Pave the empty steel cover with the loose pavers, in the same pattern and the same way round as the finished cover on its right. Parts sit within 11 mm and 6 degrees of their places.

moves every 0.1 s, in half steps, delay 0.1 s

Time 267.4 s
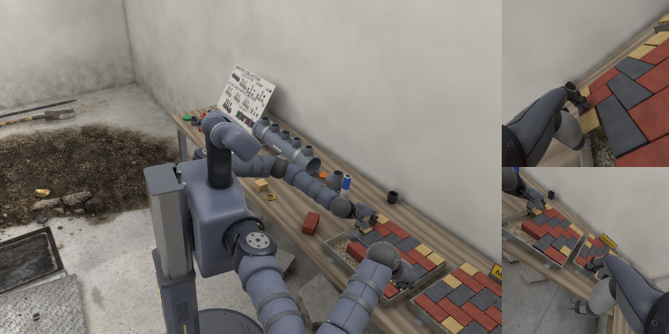C534 R598714422500600501584500555054t515512625i524582625m506581626r490540566l478539560e529686348 L616758529523596515419528448054t514487624i524419625m506419625r490459566l479461560e531716570

L497476498t501506500i500494500m500492500
L491456504t501506500m500494500e502476513
L473460523499500502500t500504500m500498500e489476535
L454472547498500503500
L438486568497498505500m500501500
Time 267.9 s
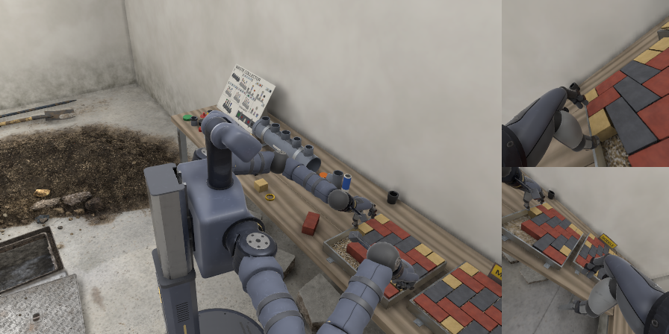C534 R598714422500600501584500555054t515512625i524582625m506581626r490540566l478539560e529686348 L611750534522596515419526447066t515494624i524413625m506412625r490459566l479461560e529712577

L431494575497498505500
L427500578497498505500e431494575
L427500578497498505500e426490572
L427500578497498505500e419492568
L428502576497498505500e415492562
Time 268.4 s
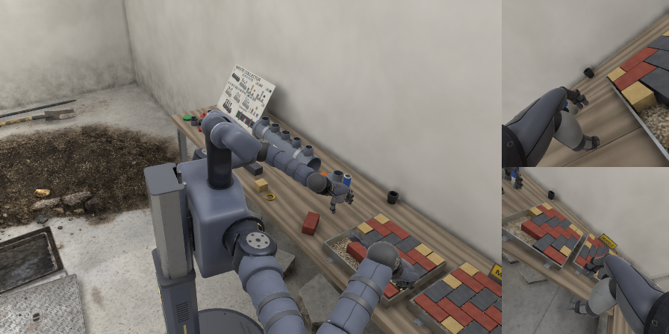C534 R598714422500600501584500555054t515512625i524582625m506581626r490540566l478539560e529686348 L591749554518598512419522445066t515494624i524413625m506413625r490459566l479461560e509711597

L430502577497500505500e411484557
L429500579497500505500e405480551
L427500578497498505500e399482546
L428500576497498505500e399476539
L428500576497498505500
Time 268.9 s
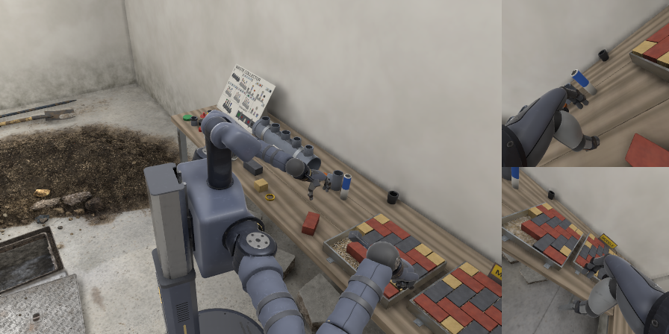C534 R598714422500600501584500555054t515512625i524582625m506581626r490540566l478539560e529686348 L572749575514599509419517444066t515494624i524413625m506413625r490459566l479461560e483706610

L427498578497498505500
L427500578497498505500
L427500578497498505500
L428500576497498505500
L428500576497498505500
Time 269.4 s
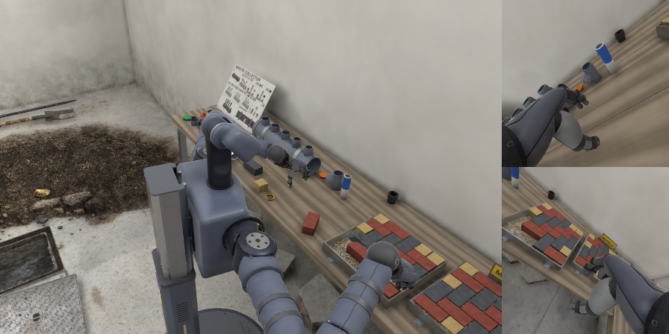C534 R598714422500600501584500555054t515512625i524582625m506581626r490540566l478539560e529686348 L552749596509599507419511442066t515494624i524413625m506413625r490459566l479461560e454697613

L429500579497498505500
L429500579495498504500
L427500578495498504500
L427500578498498503500
L427500578498498503500
